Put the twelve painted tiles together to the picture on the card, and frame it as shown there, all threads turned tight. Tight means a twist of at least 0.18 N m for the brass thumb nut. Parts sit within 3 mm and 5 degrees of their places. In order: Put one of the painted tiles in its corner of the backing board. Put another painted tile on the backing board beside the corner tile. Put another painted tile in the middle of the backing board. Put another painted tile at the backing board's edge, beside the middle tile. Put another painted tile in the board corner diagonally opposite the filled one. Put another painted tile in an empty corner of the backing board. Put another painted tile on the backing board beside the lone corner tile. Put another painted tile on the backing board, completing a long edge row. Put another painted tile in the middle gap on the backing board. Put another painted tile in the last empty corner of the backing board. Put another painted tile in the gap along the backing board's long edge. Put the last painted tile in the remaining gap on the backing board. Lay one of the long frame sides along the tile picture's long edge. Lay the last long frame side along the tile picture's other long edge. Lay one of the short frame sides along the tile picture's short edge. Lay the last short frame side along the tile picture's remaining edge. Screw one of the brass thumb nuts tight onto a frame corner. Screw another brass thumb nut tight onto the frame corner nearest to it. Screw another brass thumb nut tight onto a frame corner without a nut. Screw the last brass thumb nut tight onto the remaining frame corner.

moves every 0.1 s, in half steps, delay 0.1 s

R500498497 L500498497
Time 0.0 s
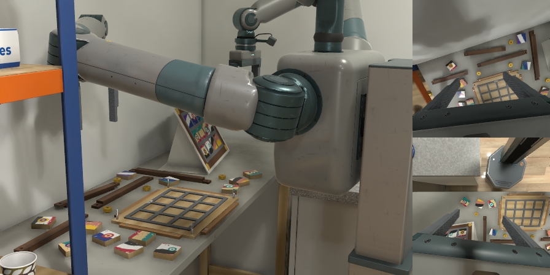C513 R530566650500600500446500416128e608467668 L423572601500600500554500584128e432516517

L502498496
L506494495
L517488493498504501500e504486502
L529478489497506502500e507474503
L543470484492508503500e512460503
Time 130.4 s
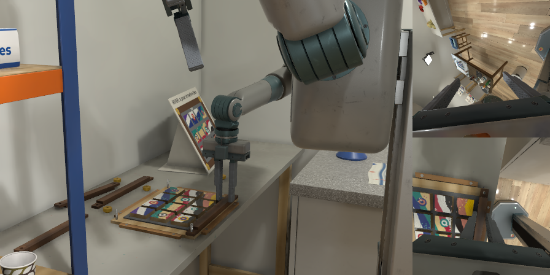C513 R514625598500600500591500459027e575539654 L493505443523564426519571567128e492411426

R398464560
R378480570500500500512
R367490576
R363494577500502500500
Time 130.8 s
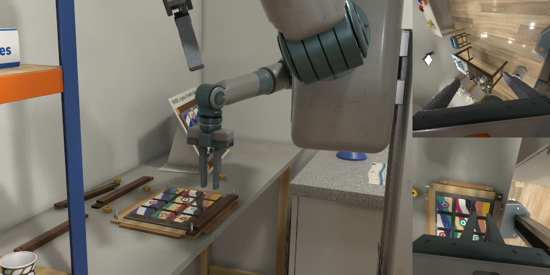C513 R501619606500600500591500459032e569538655 L493505443523564426519571567128e492411426

R364496579
R364496579
R364496579
R364496579
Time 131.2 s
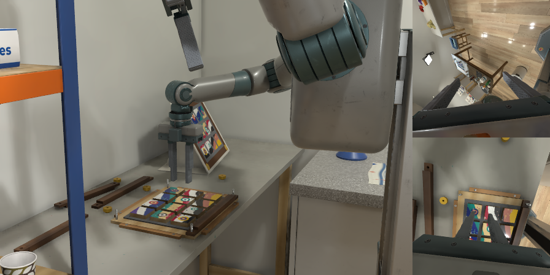C513 R482618617501600499591499459039e556541652 L493505443523564426519571567128e492411426

R364498579
R366498579
R375504573
R391512564e398500454
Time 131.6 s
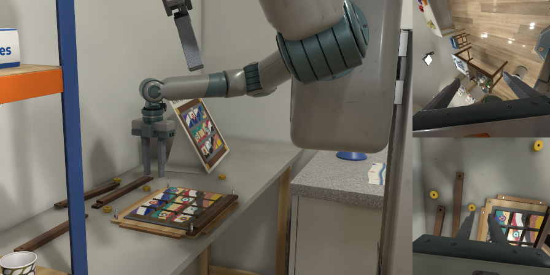C513 R457618631501600498591498459039e540544647 L493505443523564426519571567128e492411426

R421522548
R451526531505502503500
R476526516
R491520505
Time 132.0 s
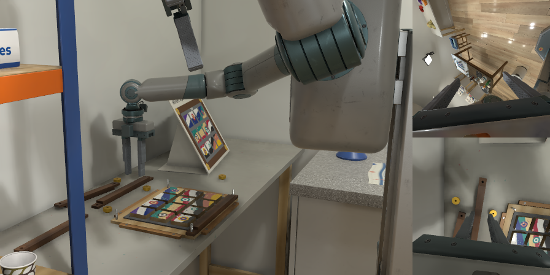C513 R442621640501600499591498458039e527544640 L493505443523564426519571567128e492411426

R498514501
hold
hold
hold
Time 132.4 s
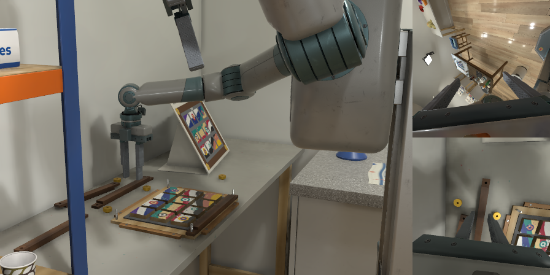C513 R441624641500600500591500458039e525545639 L493505443523564426519571567128e492411426

hold
R501500497
R504512499
R506524498
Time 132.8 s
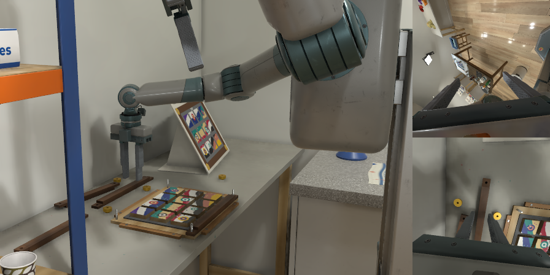C513 R441625641500600500591500458039e525545639 L493505443523564426519571567128e492411426

R505530496
R503528497
R501518497
R502510499500500500461
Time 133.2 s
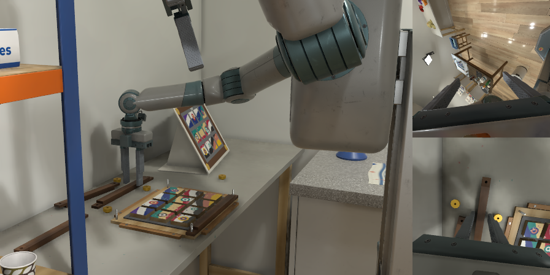C513 R441629641500600500591500458039e525547638 L493505443523564426519571567128e492411426

hold
hold
R503498497
R503494497
R503476497
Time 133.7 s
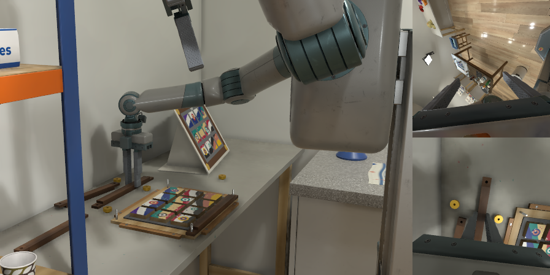C513 R441630641500600500591500458023e525548638 L493505443523564426519571567128e492411426

R504454494
R516428473
R535418448
R557432413500498500500
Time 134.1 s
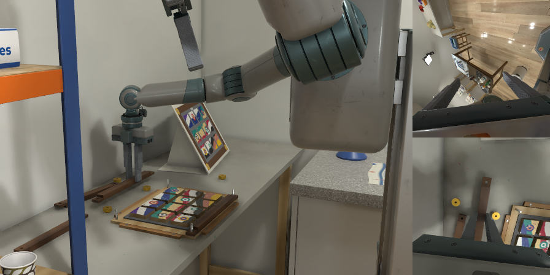C513 R442624639500600500591500458023e527546639 L493505443523564426519571567128e492411426

R574456393
R580480385
R577492390497498499500e536506513
R561502410
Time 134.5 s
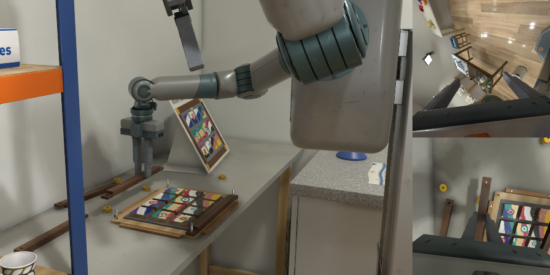C513 R453617624499600501591501459023e535545644 L494505443523564426519571567128e492411425

R545508434
R527512461
R514512478
R507510489
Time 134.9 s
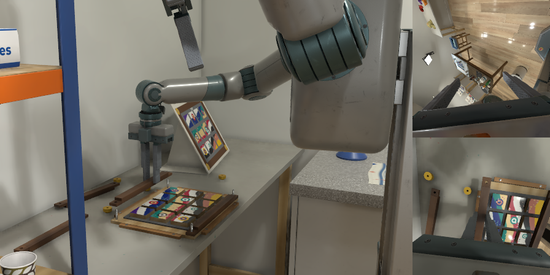C513 R460618614500600500591500459023e539546645 L493505443523564426519571567128e492411426

hold
hold
R501498497
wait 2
R501502497
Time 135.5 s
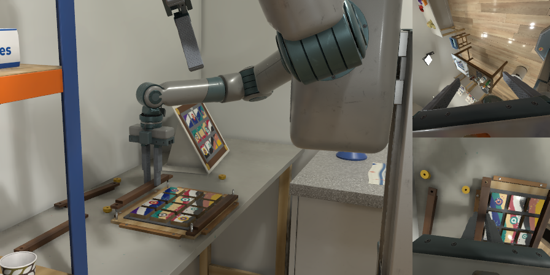C513 R460620614500600500591500459023e539546645 L493505443523564426519571567128e492411426

R499506498
R501512497
R501518497
R501524497
